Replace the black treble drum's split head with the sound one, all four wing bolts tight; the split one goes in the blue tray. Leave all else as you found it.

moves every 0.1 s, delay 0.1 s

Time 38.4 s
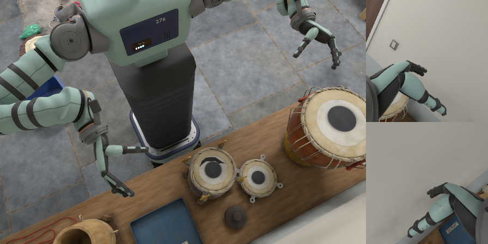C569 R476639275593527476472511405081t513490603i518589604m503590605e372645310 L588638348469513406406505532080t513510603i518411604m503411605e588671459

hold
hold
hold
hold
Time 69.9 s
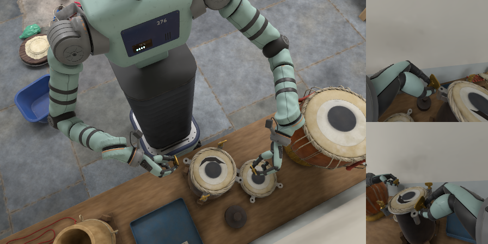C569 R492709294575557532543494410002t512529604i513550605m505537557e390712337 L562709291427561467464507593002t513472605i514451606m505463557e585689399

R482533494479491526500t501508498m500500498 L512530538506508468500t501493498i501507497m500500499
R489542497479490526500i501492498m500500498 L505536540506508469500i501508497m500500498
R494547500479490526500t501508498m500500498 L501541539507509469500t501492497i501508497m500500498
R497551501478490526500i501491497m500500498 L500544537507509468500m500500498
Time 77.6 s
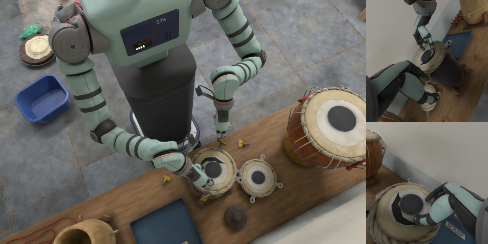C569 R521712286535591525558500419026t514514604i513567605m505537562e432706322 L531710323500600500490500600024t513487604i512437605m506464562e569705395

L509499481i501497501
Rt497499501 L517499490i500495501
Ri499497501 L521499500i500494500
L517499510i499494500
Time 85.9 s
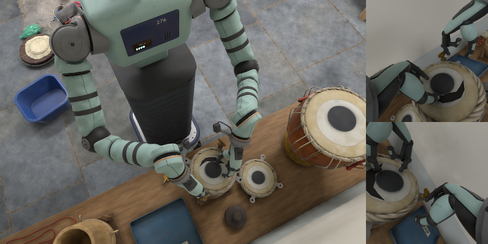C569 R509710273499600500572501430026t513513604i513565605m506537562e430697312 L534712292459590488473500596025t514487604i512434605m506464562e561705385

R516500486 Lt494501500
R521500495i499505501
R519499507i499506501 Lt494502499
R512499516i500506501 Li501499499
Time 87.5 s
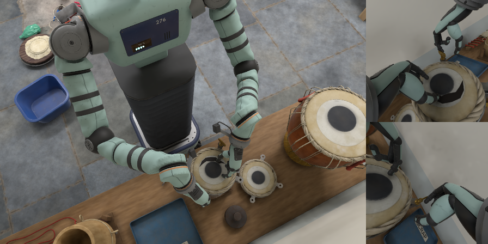C569 R515710268499600501572501430023t513513604i512560604m506537562e436692310 L534712292459591489473499596026t512487604i512434605m506464562e561704384

R502498522
R491498521i501501500
R484499514
R480499504i502494500
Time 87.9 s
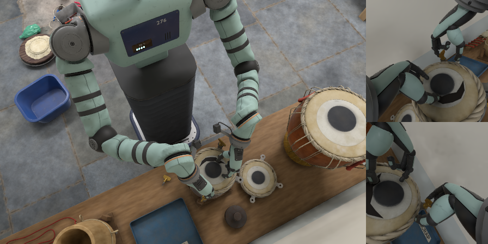C569 R516710275500600500571500430029t513513604i511572605m506537562e435696312 L534712292459590489473499596026t513488605i513434605m506464562e561704384

R482499493i501492500
R488499483i501492500
R498499479i500495500
R509499480i499498500
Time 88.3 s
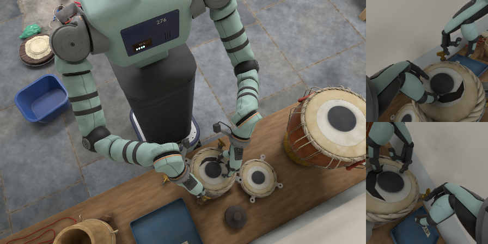C569 R510709273500600500572500430025t513513604i514564605m506537562e430697312 L534712292459590489473500596025t513486605i513434605m506464562e561704384

R517500487i499502500
R521500497i499505500
R519500507i499507500
R512499517i499507500
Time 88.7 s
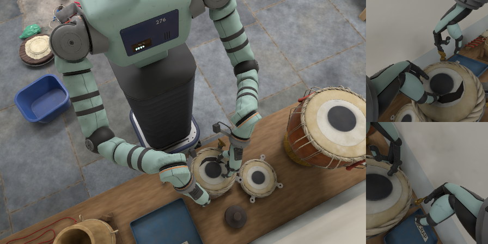C569 R514709268499600500572501430022t513513604i513559605m506537562e436693310 L534712292459591489473499596025t512487605i513434605m506464562e561704384

R502498522i500505500
R491498521 Lt494501499
R483498514
R479499503i501495501
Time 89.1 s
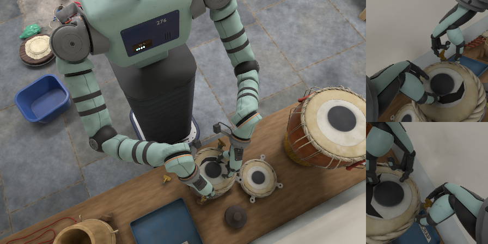C569 R516709275500600500571500430029t513513604i511572605m506537562e436696312 L534712292459590489473499596026t513488604i513434605m506464562e561704384

R482499492i501493501 Lt493500500
R489499483i500492500 Lt496500500
R499499479i499494500 Lt499495500i500505500m500500499
R510499480 Lt500492499i500509499m500500497
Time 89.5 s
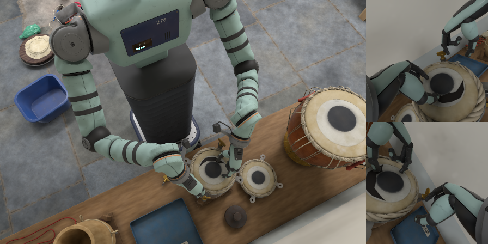C569 R509709273500600500572500430025t513513604i514565606m506537562e430697312 L534712292459590489473500596025t513487604i513433605m506464562e561704385

R517500487
R521500498i499505500 Lt500493500m500500497
R518500508i499507500 Lt499496500i500501500m500500497
R511499517i500507500 Lt499498501i500499501
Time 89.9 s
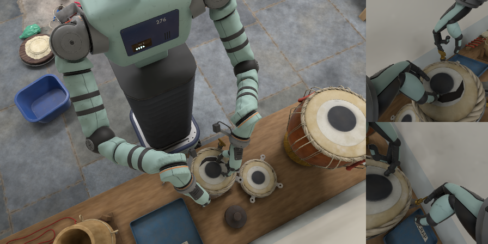C569 R515709268499600500572501430023t513513604i512560605m506537562e436693310 L534712292459591488473500596020t514484604i513440604m506464559e561705385

R501498521i501505500 Lt498499500i500497501
R490498520 Lt498499500
R483499513i502498500 Li499496500m500500501
R479499503i501494500 Lt497500500m500500502
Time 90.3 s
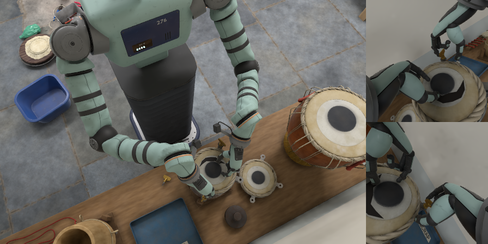C569 R517709274499600500571500430028t513513604i512571605m506537562e436696312 L534712292459590489473500596020t515485604i514441605m506464557e561705385

R482499492i501493500 Li499496500
R489500482i500492500 Lt497501501i499496501m500500502
R499500479
R510500482
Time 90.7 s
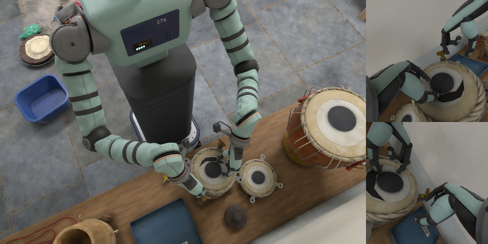C569 R510709273500600500572500430025t513513604i514565605m506537562e430697312 L534712292459590488473500596019t515483604i513439604m506464559e561705385

R512500488i498501500 Lt498503500m500500501
R507499497i499502500
R500498502 L499501501
R495496504i500503500 L499492501
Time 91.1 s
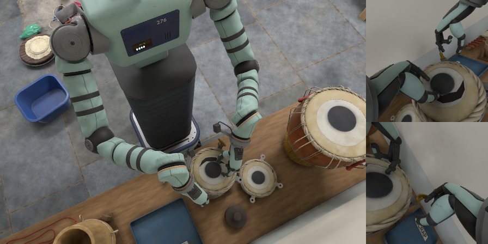C569 R513709268499600501572501430024t513513604i513563605m506537562e434694310 L534712292459590488473500596020t515485604i513440605m506464560e561705385

R494490503 L499484501
R497482502 L499479501t499501500i500497500m500500502
R499482502 L499482502t499501500
R499490502
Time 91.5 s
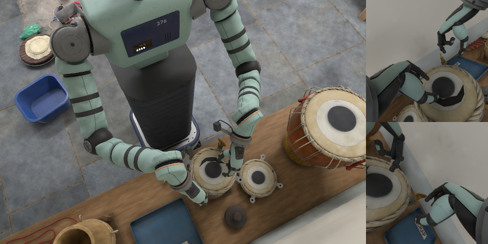C569 R512705269500600500572501430026t513513604i513566605m506537562e433693310 L534707292459591488473500596023t513486604i513436605m506464561e562703383

L499497501
hold
hold
hold
hold
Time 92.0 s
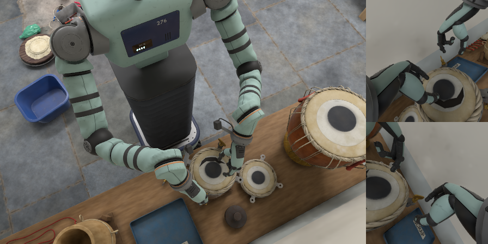C569 R511703269499600500572501430026t513513604i513566605m506537562e433692309 L534705292459591488473500596025t513487604i513434605m506464562e562702382

R500499503
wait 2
R499498501
hold
R499499501500501499500t500503500i500497500 L500498502500500501500t500497500i500503500
R499500500502502496500t500505500i500495500 L502498507499500504500t500495500i500505500
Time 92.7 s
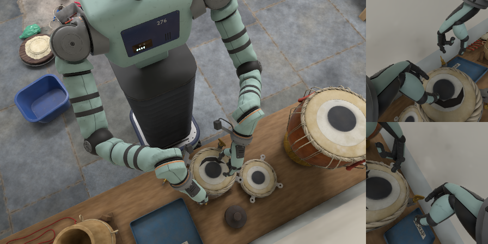C569 R511703269499600500572501430026t513513604i513566605m506537562e433692309 L534705292459591488473500596025t513487604i513434605m506464562e562702382

R498500500504505492500i500495500 L504498513497499508500t500495500i500505500
R498502500506509486500t500504500i500495500 L507497522495497514500t500496500i500505500
R497504499509513480500i500497500 L511497531493496520500t500497499i500504499m500500499e498522539
R496506499512517476500t501506499i501494499m500500498 L513498539491493524500t500499500i500502500m499500500e491528551
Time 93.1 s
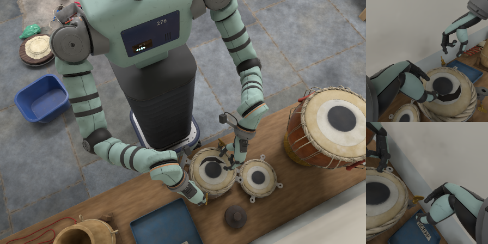C569 R511704269512599506565496424018t513518604i513560605m506537562e431696311 L536704297448584484471501596017t513482604i513440605m506464562e564706390

R495508498514520473500t500499500i500499500m499500500 L513500542490490526500t500499500i500502500e483530558
R495508498514523472500t500503499i500496499 L510506538489487525500t500495499i500506499m500500498e469529556
R495509499514524472500t499499500i499502500m500500501 L507512530489485523500t500500501i500501500m500500501e456526550
R495510499513525474500e495524533 L502517518491485518500i500498500m500500501e453519536
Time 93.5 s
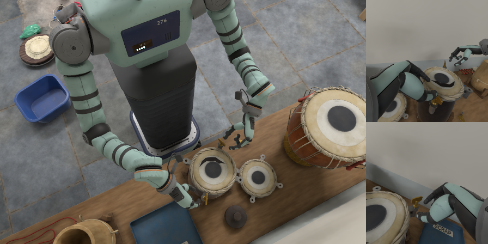C569 R511707268553583515537493407014t513520604i513557605m505537562e426707322 L540704313426556463456502590013t513479604i513443605m505464562e555719414

R497510499512525476500t500499501i500502501e489517524 L496520507493487513500t500502501e462511524
R501509500510521479500e490511517 L492517499496491508500e479505514
R504508500508517484500e497508514 L490511494498495504500e493501506
R508507500505512489500e504505509 L490506494e500500501
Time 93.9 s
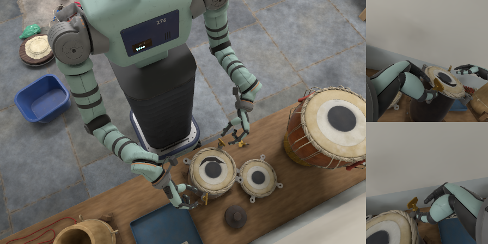C569 R511711267583556503501504400015t513520604i513559605m505537562e422715333 L540711317425535444440500580015t513480605i513442605m505464562e540724426

R512505501502506494500e507502504 L492502495e502500498
R512502501501503498500e507499499 L494500497
R510500501e504496495 L496499499
R506500501e501496494
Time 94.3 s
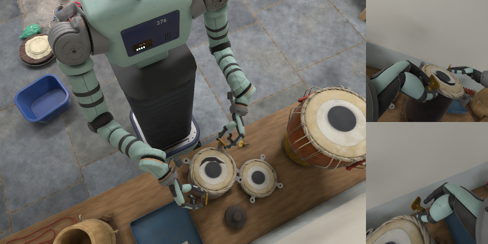C569 R516713267588547496490510401015t513520605i513559606m505537562e424716335 L536714314426534442439500579015t513480605i513441605m505464562e540724426

R503499501e499497494 L499498500
hold
hold
hold
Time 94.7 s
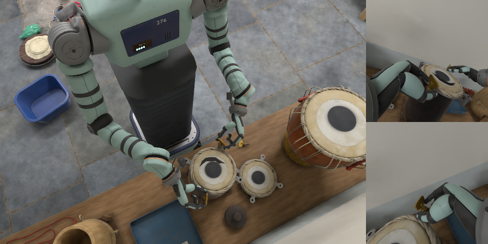C569 R518714267588547495489510401015t513520605i513559606m505537562e424715333 L536714314426534442439500579015t513480605i513441605m505464562e540724426

R500499501501497499500t500506500i500494500 Lt500493499i500504500e504499501
R499499500502495499500 L499499502
Rt500506500i500494500 L499499502500499500500t500494500e504499502
Rt499505500i500493500 Lt500497500i500504500e503499501
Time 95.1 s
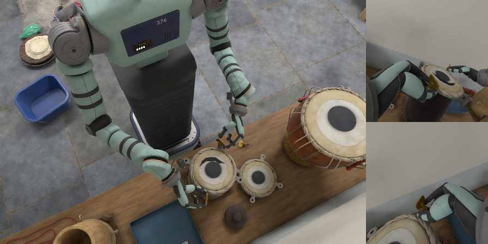C569 R518714267589546499493512401009t513524605i513555606m505537562e423714331 L536714314426534442439500579009t513475604i513444605m505464562e541724426

Rt499505500i500494500 Lt500497500i500504500
R500498502t500505500i501494500 Lt500496500i500504500
Rt501504499i501495499 Lt500496500i500504500
Rt501507497i502491496m500500498 Lt500496500i500504500
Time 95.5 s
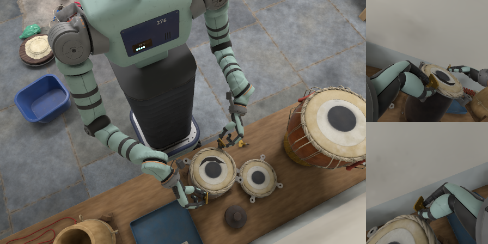C569 R518714267589546500494512401003t512528605i513550607m505537562e423714331 L536714314426534442438500578004t513472604i513448605m505464562e541724427

Rt501508497i501490496m500500497 Lt500501500i500505500
R500499501499500499500t501506498i501493497 Lt501496499i501504499
R499498501496500496500t501504499i500496499m500500497 L500497500t501491497i501507497m500500498
R498497502494500494500 L499496500t501489497m500500497e507499499
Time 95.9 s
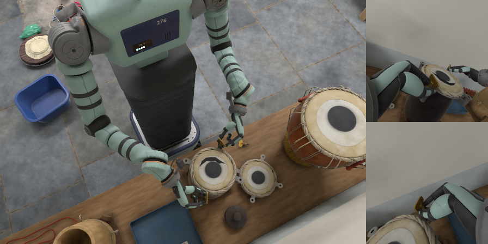C569 R518714267589546500494511401002t512529604i513548606m505537559e423714331 L536714314426534442438500578003t513472605i513450606m505464562e541724427

R498496502493500492500m500500498 L499495501t501489497i501507498
R499496502492500492500t501504499 L499495501t501491497i501506498m500500497
R499497502 Lt500495499i501505499
Lt500496499i501505499m500500497
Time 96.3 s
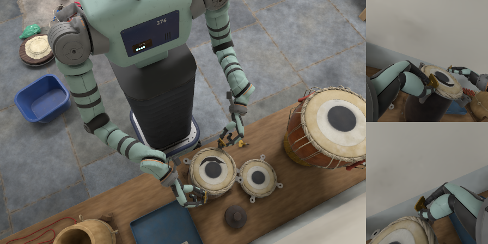C569 R518713267593537496495503400002t513528605i513549606m505537557e421717335 L536712314426534441438500578000t513470604i513450605m505464560e543724427

hold
L500498501
hold
R499497501 L499497501
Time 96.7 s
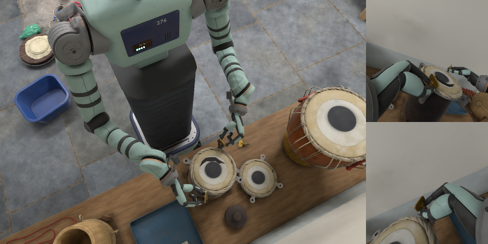C569 R518712267594535495495501400002t513528605i513549606m505537557e421717335 L536712314426534442438500578001t513470605i513450606m505463557e543724427

R499496500 L499496501
R499493500 L500493501
R498490501499500500500 L501490501500501499500
R492487502497499504500 L504488504501501496500
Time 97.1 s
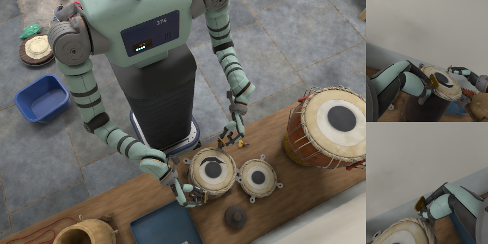C569 R518711267594535495495501400002t513528605i513549606m505537557e421717335 L536711314426534442438500578001t513470605i513450606m505463557e543724426

R484487502495497509500 L510488509503502492500
R473492503491495514500 L517492514505505486500
R465499505488494520500 L522499518506507480500
R460510508486492525500e454482485 L522510518508508475500
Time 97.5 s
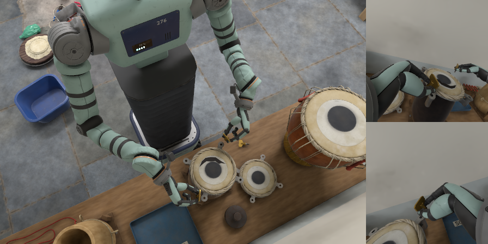C569 R513707267590543495498494400002t513528605i513549606m505537557e413714331 L539707317428543445440503580001t513470605i513450606m505463557e552721427

R458521511484489529500t501506498i501494498 L521522515510510470500t501494498
R460531513484488531500t501507498i501493498m500500499 L515534510510511468500
R464539515484488531500t501508498m500500498 L509543505509511468500t501493498i501506498e508495498
R468543515485486531500i501492497 L505547502509512468500t501492498i501508497m500499499e500501494
